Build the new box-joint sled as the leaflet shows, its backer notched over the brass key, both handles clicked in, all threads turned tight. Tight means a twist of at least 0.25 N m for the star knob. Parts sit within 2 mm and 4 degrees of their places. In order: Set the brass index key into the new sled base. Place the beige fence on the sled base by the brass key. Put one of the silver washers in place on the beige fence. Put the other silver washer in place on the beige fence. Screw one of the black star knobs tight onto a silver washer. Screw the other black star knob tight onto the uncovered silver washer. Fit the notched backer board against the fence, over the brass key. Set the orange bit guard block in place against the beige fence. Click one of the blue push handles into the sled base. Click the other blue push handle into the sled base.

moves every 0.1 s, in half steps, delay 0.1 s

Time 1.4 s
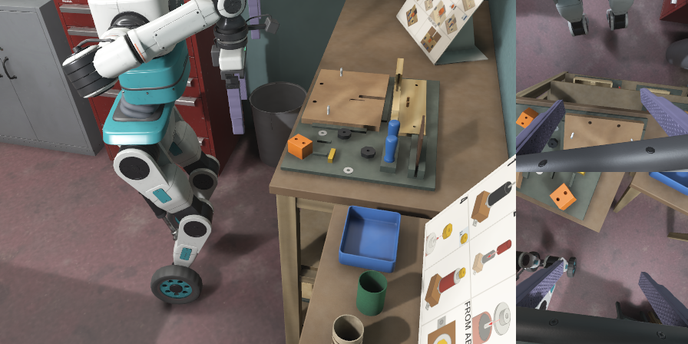C540 R475655481500600500497500400128e407611461 L485652589500600500503500600128e469588662

hold
B499500497
B497500489
B495500478
R498500498 B492500467
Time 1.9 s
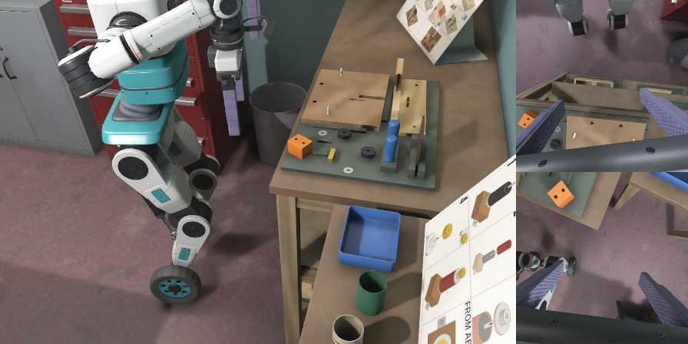C540 R472655479500600500495500400128e404611460 L484652587500600500505500600128e469588661

R498500498 L500500498 B489500457
B487501449
B485501441
R498500500 B483501434
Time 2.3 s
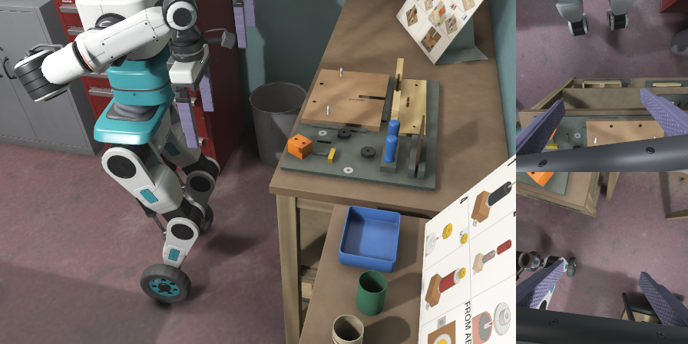C540 R450655470500600500481500402128e383611460 L477652575500600500519500598128e473588651

R498500498 L498500498 B482501429
B481501425
B481502422
B480502422
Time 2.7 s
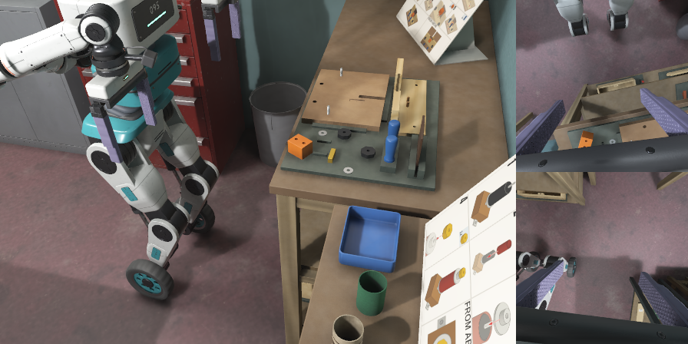C540 R413655461500600500460500408128e346611466 L462652557500600500540500592128e475588634

B481501423
B481501426
R500500500 B482501429
B484501435
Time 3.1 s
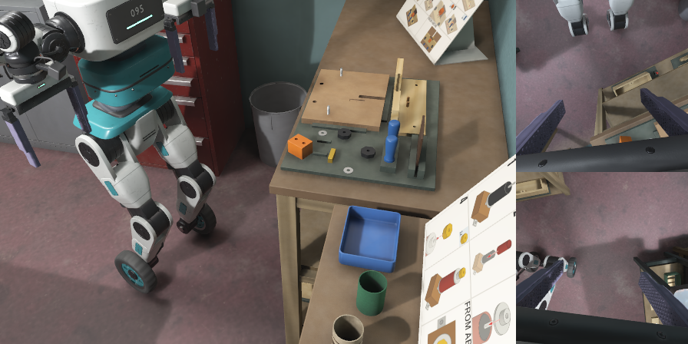C540 R372655461501600500440501420128e309612482 L443652543500600500560500580128e473588614

B486501442
L502500500 B487501450
R502500500 B489501459
B492500468
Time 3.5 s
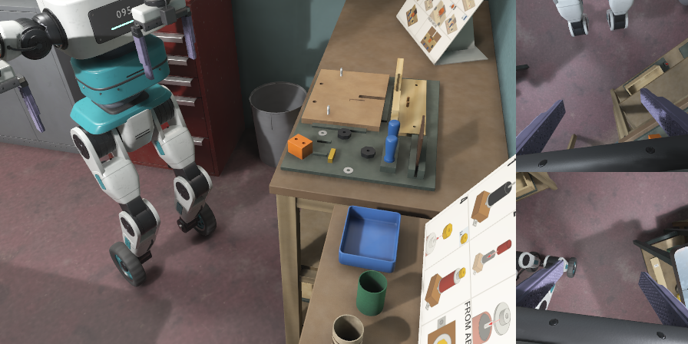C540 R344655467501600500427500431128e283612499 L427652536500600500573500569128e468588600

B495500479
R504500499 L504500499 B498500490
R504500499 L504500501 B504500495
B513500492
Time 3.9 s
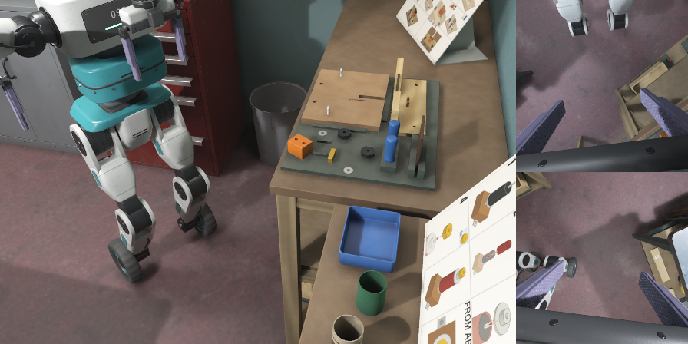C540 R335655470500600500424500435128e274611507 L422651535500600500576500565128e466588595

B525500484
B536499476
L501502496 B546498469
R500502498 B554498464
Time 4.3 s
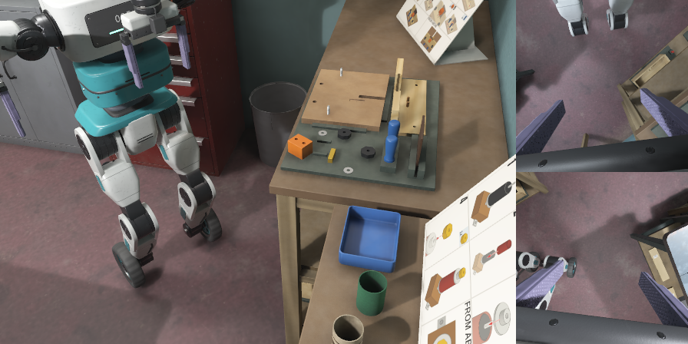C540 R335655462500600500420500440128e276611504 L426651522500600500580500560128e472588583

B559498460
B563498457
B564497456
B563497457
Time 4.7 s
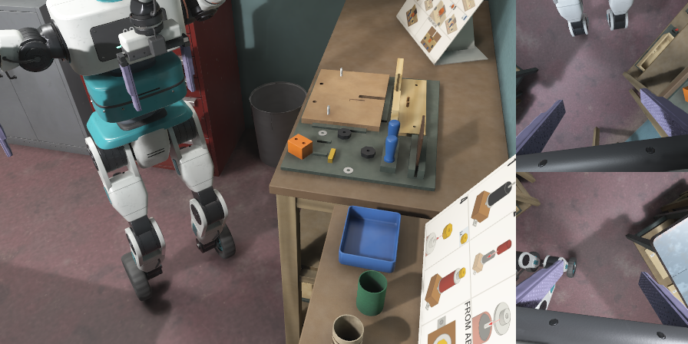C540 R333655446500600500413500450128e279611495 L430652494500600500587500550128e483588550

R498500500 L498500500 B560498459
B555498462
B548498467
B539499473
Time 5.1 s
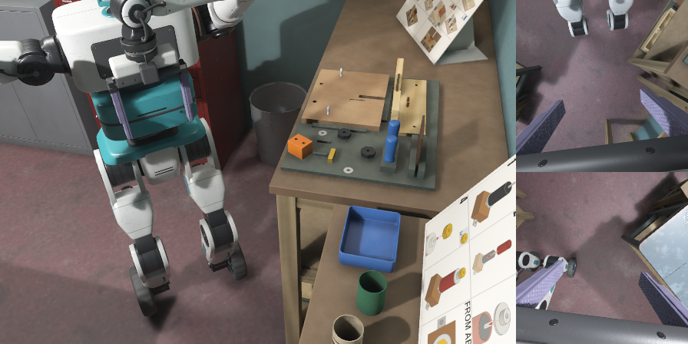C540 R329655430500600500408500461128e282611485 L431652466500600500592500539128e491588514

B529500480
B518500488
R502498502 B507500497
B502500507
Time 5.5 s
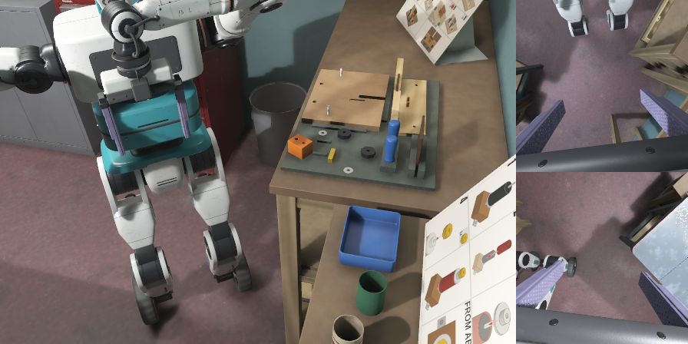C540 R327655423500600500406500466128e283611480 L431652454500600500594500534128e493588495

B504500518
B510500530
R503502495 L506502497 B514500542
B517501552
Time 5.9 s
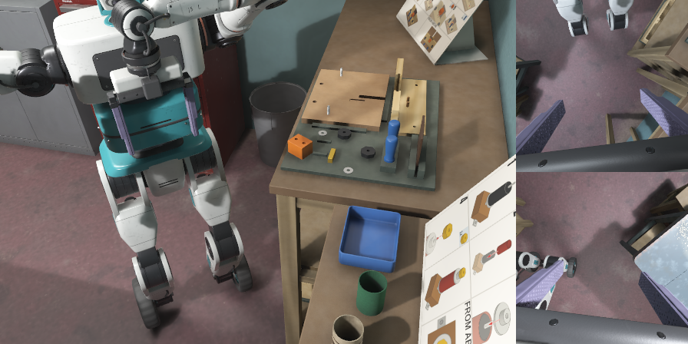C540 R336655416500600500408500460128e287611472 L437651454500600500592500540128e496588498

B520501560
B522501567
B524502572
R502500500 B525502575
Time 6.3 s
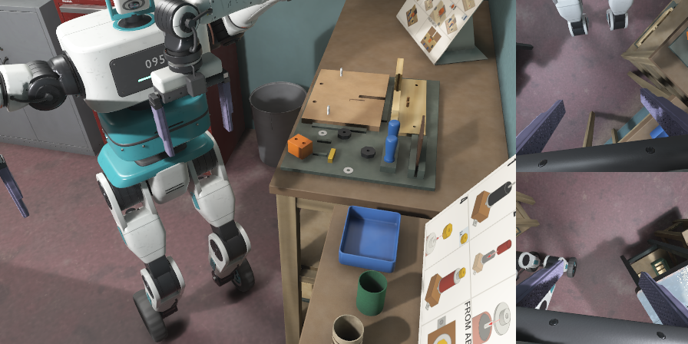C540 R365655397500600500418500443128e305610445 L458652454500600500582500557128e506588508

B525502577
B524502576
B523502572
B521501567
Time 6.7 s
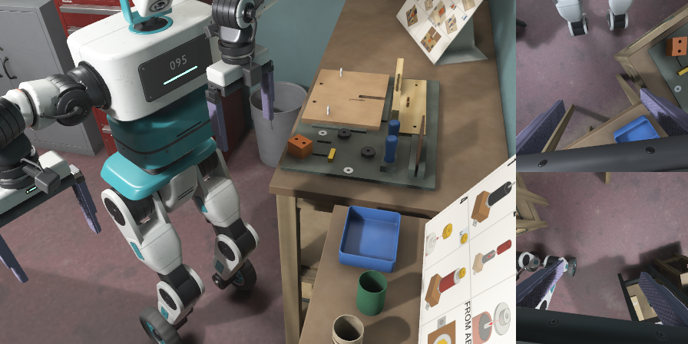C540 R405655383500600500433500426128e336610415 L482652459500600500567500574128e517588523

B519501560
B516501552
B513501542
R498500500 B510500532
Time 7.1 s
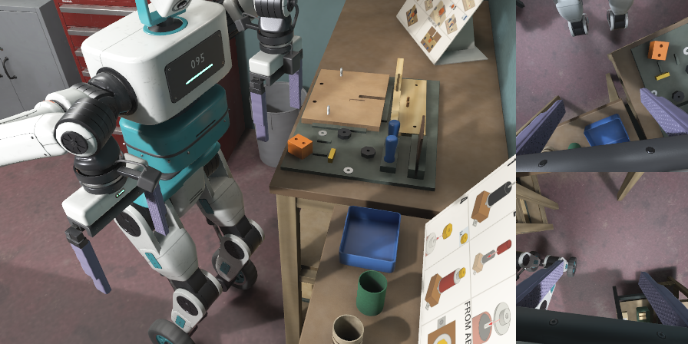C540 R437655379500600500447500415128e364610397 L499652467500600500553500585128e522588537

B507500520
L498500498
R496500501 L498500498
hold
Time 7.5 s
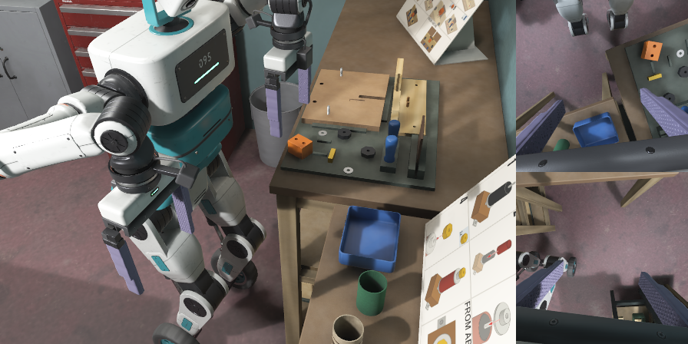C540 R446655378500600500451500413128e375610392 L504652470500600500549500587128e523588542

hold
hold
L505508507500508500495
L511518516500518500482
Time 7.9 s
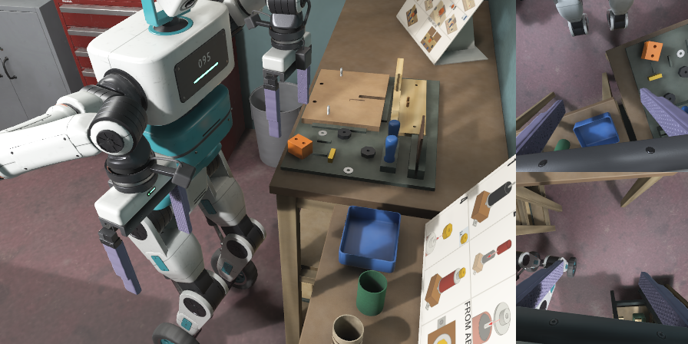C540 R445655379500600500451500413128e374611392 L503652470500600500549500587128e523588542

L524536528500532500500
L534552540500546500470
L543566555500560500500
L549576564500570500479e541554566
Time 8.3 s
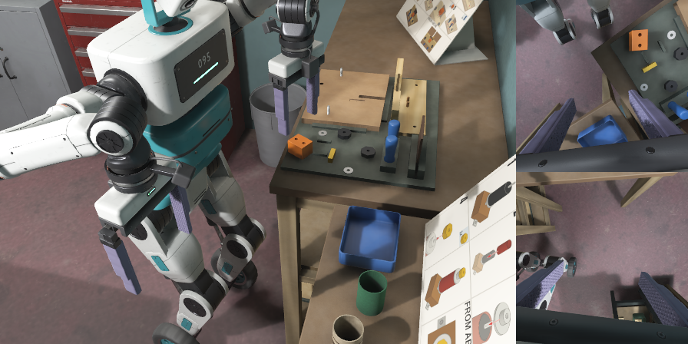C540 R445655378500600500451500413128e375611392 L509661477500600500572500569090e529594548

L553580567500574500500e536556571
L553582567502576500479e529558570
L553582567502576500500
L553580567500574500482
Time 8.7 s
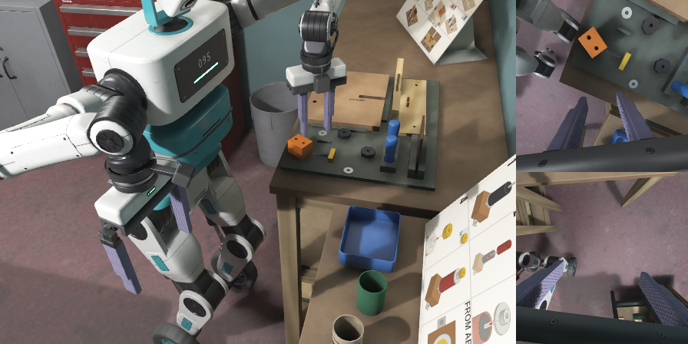C540 R445655379500600500451500413128e375611392 L521679492500600500598500520048e537607563

L551578564500572500500
L546576561502568500497
L530562539502546498500e499528541
L513544518500522498500
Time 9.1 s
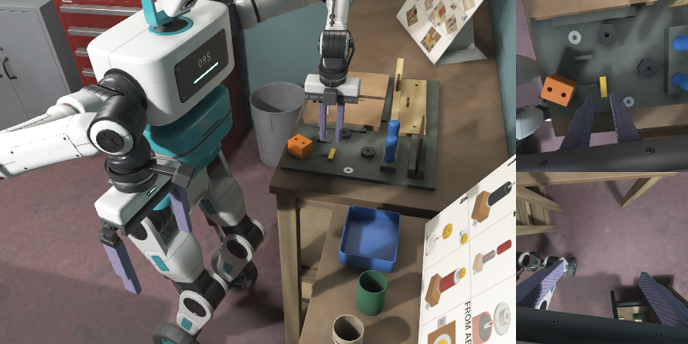C540 R445655379500600500451500413128e375611392 L531696505499600500595501470028e539620578

L505522505
hold
hold
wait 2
L500510498500498500500
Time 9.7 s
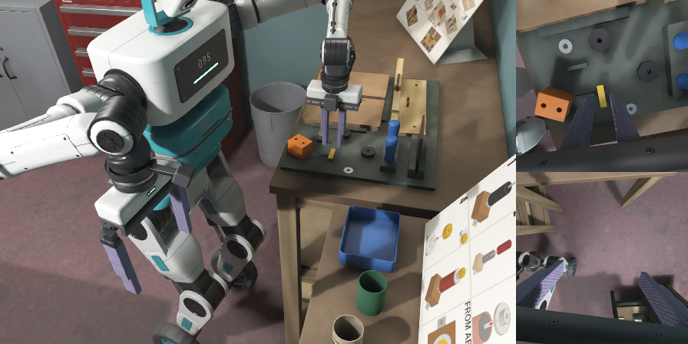C540 R445655379500600500451500413128e375611392 L532700507500600500593500464028e539622581

L497524496500496500500
L497532496500496500500
L499534496500496500500
L500528498
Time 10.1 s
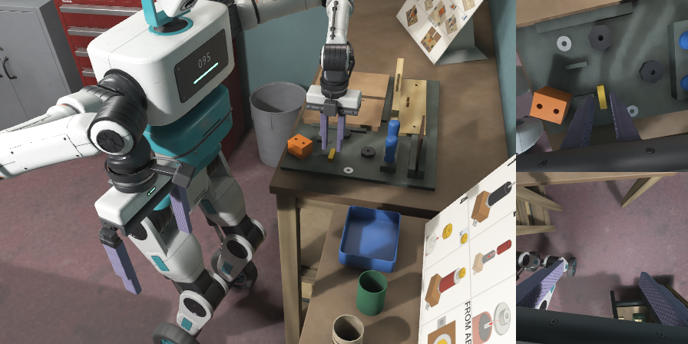C540 R445655379500600500451500413128e375611392 L532704506500600500594500466028e540624580

L500522500
L500512500
L500508500
hold
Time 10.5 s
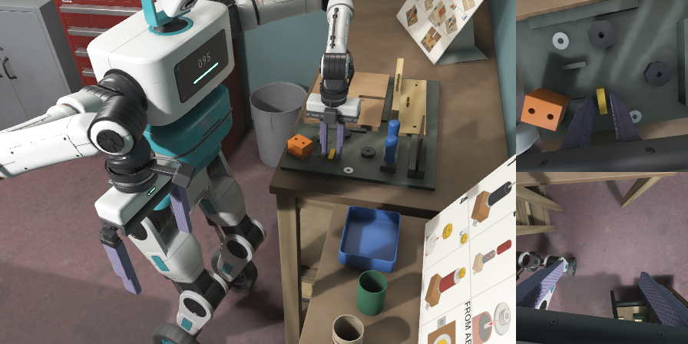C540 R445655379500600500451500413128e375611392 L532709506500600500595500468028e540626579

hold
L500502500500500500472
hold
hold
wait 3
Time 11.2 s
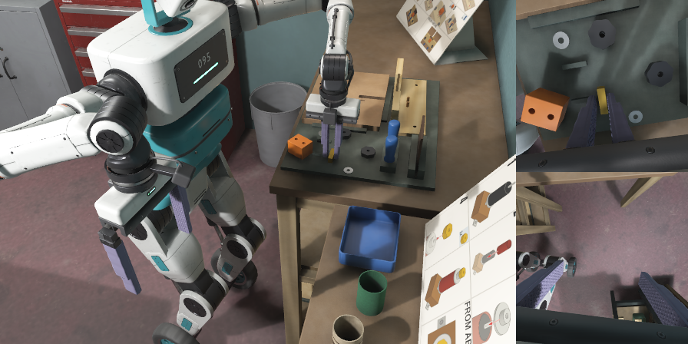C540 R445655379500600500451500413128e375611392 L531709506500600500595500467012e540627579

hold
hold
hold
hold
L512480522500516500500
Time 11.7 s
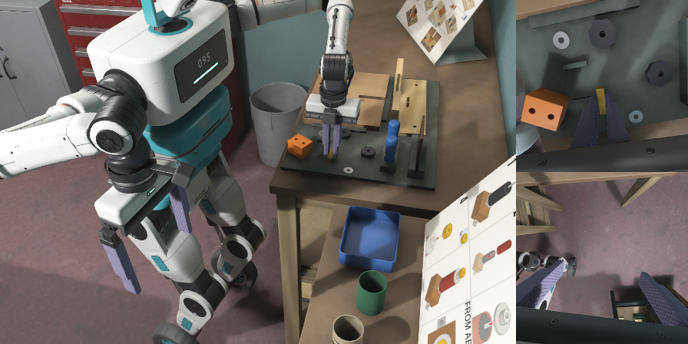C540 R445655379500600500451500413128e375611392 L531709506500600500595500467011e540627579

L523462547500532500500
L531456569498548500500
L536464587500560500500e468488589
L540478596500568500500
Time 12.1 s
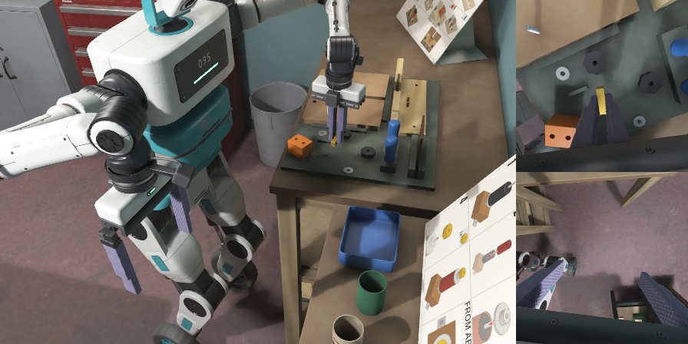C540 R445655379500600500451500413128e375611392 L537702517500600499582500442011e537625590

L543488600502572500500
L543496602502574498500
L544498604500574498500
L544500604500574500500
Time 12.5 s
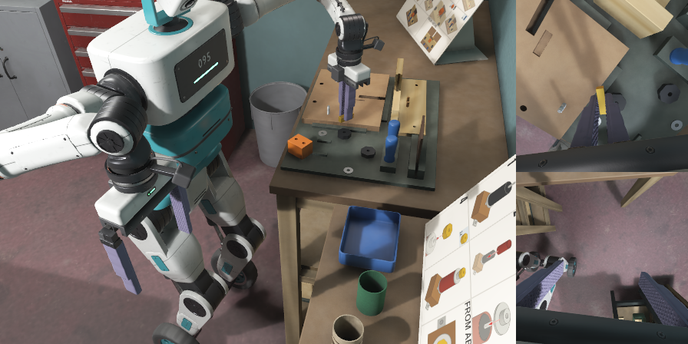C540 R445655379500600500451500413128e375611392 L546700539500600499541499409011e527627610

L544500604502574500500
L543502600502572498500
L540504592502568498500
L528512564502548500500
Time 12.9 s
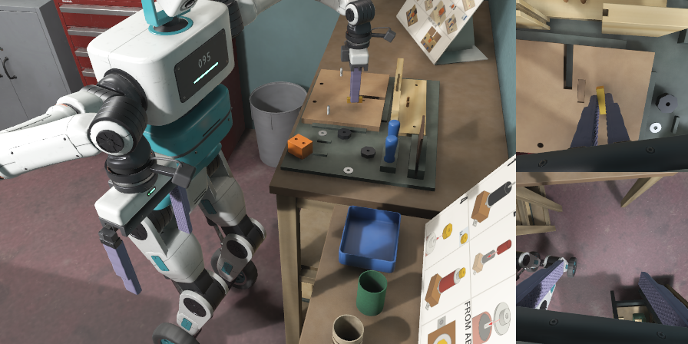C540 R445655379500600500451500413128e375611392 L556700562500600499488499401011e515631624

L516518532502524500500
L506514511
L500504502500502498500
hold
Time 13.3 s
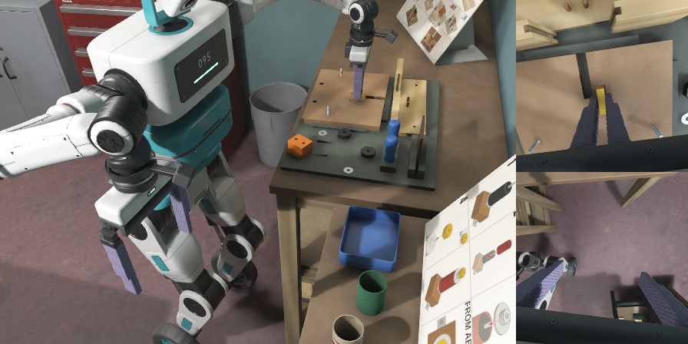C540 R445655378500600500451500413128e375611392 L559703568500600500471500404011e511632627

hold
L500502498500500502500
L500504498
L500508500
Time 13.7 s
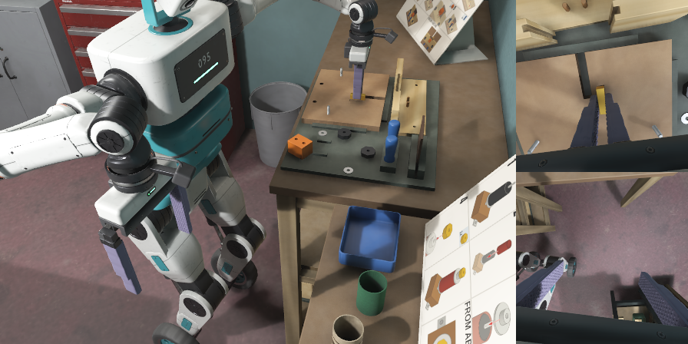C540 R445655379500600500451500413128e375611392 L558703568500600500471500404011e511632627

L500510500
L500510498
L500510498
hold
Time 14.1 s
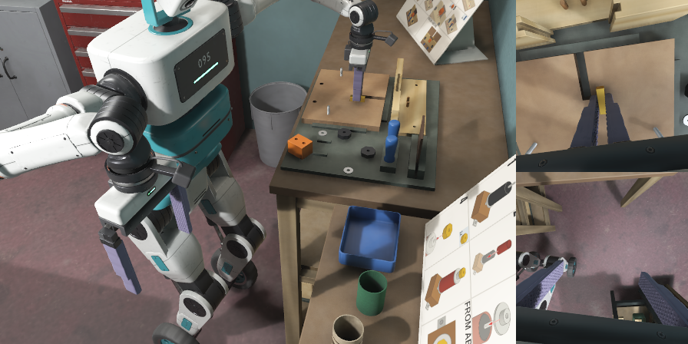C540 R445655379500600500451500413128e375611392 L558705568500600500471500404011e512632627

L500506500500500502500
hold
hold
L500502500500500500514
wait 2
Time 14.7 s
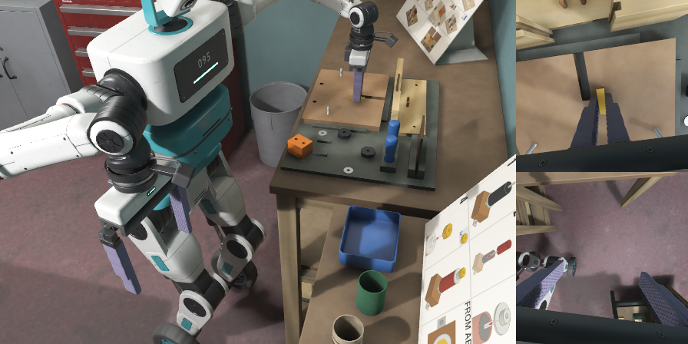C540 R445655379500600500451500413128e375611392 L558706568499600500471500404011e512632626

hold
hold
hold
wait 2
L514470497500486500521
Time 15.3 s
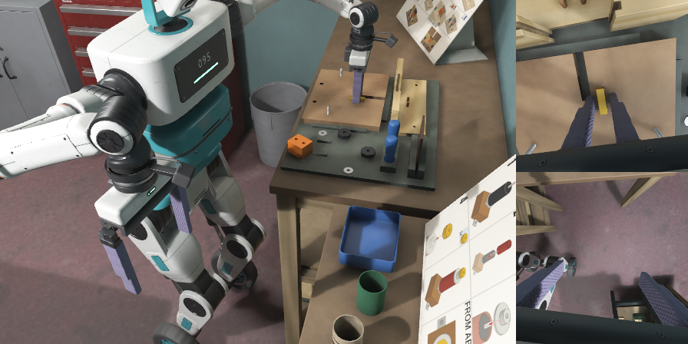C540 R445655379500600500451500413128e375611392 L558706568499600500471500404025e512632626

L531440494500466500540
L549426489500446500540e528478474
L563428488500430500540e536470465
L569444487502424500540
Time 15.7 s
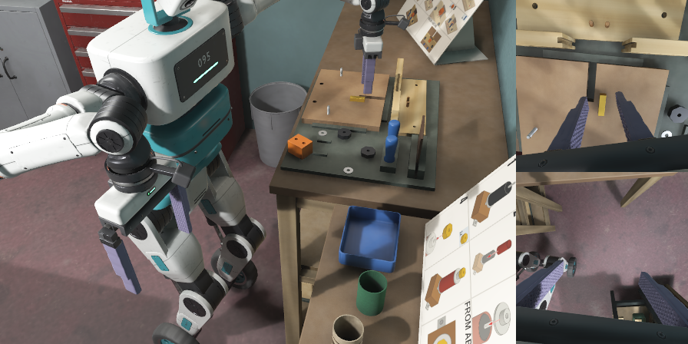C540 R445655379500600500451500413128e375611392 L566693567499600500501500400057e515630623

L569464487502422500534
L569486487500422500500
L567504490500424500500
L569520487502424498500
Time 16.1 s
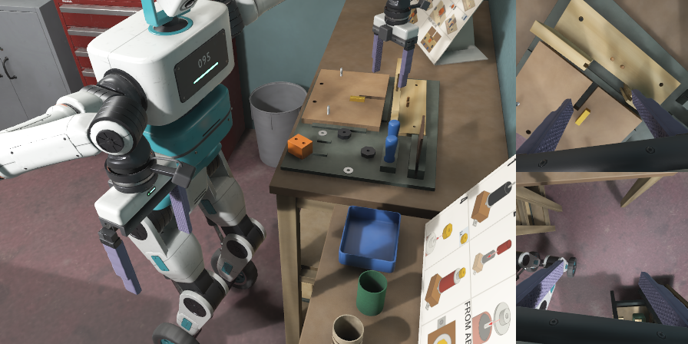C540 R445655378500600500451500413128e375611392 L582687564499600499557500418099e524625614

L569532487502424498500
L565540488502428498500e529500450
L559542491502436498500
L540538495500458498500
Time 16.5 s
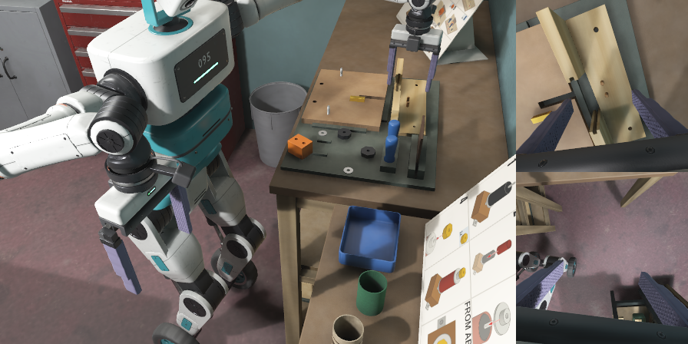C540 R445655379500600500451500413128e375611392 L596694561499600500592501461099e532625602

L516532497500482498500
L504518499
hold
hold
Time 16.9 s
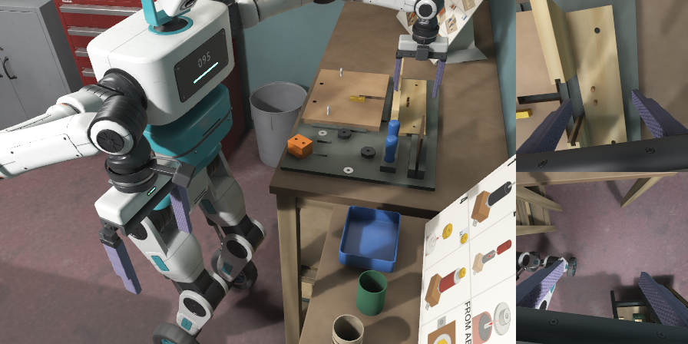C540 R445655379500600500451500413128e375611392 L600699560499600500596501474099e535627597

hold
L498518502
L498538502500498500500
L498548502
L500546500
